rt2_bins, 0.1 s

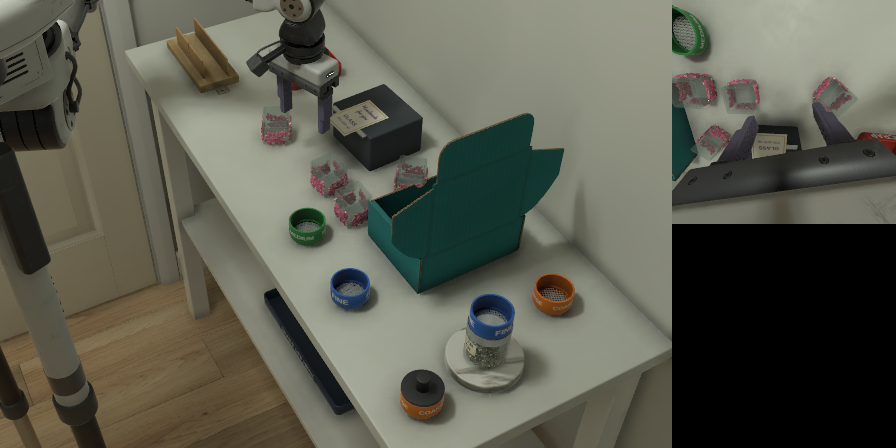R 667 -80 904, 0 1 -100, -3 100 1, 75. Base. Camera -180 -947 1827, 52 49 -70, 68 -73 -1

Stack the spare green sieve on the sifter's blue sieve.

0 115 115 126 127 128 128 75 128 128 128
